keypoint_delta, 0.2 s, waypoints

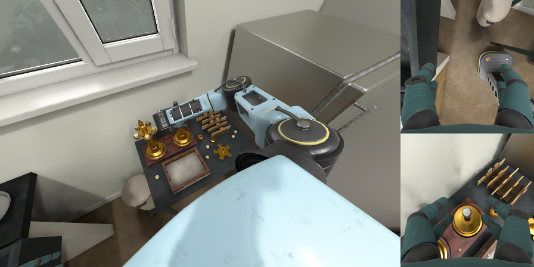R -114 576 497, 16 74 65, 97 0 -24, 66, tips 18 -41 131, 19 41 131, -19 35 131, -19 -34 131. L -482 555 -130, 0 100 0, 73 0 68, 112, tips 19 66 131, 19 -66 131, -19 -66 131, -19 66 131. Base. Head -43 55. Camera 765, 0 82 57, 100 0 0

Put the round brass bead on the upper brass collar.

R500500499496499500504499498t500500500i500500500m500506501r500494501 L500500500500500501500500501 B500500500
